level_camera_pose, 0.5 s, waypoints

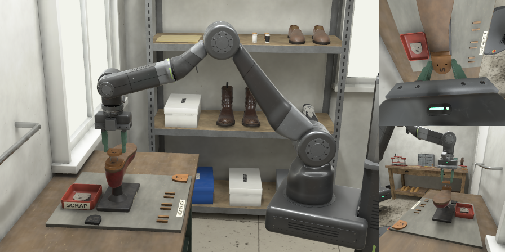R -241 601 1539, 1 100 0, 100 -1 -9, 48. Camera 817, 0 32 95, 100 0 0
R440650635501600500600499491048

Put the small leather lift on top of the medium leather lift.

R439653634500600500600500491036
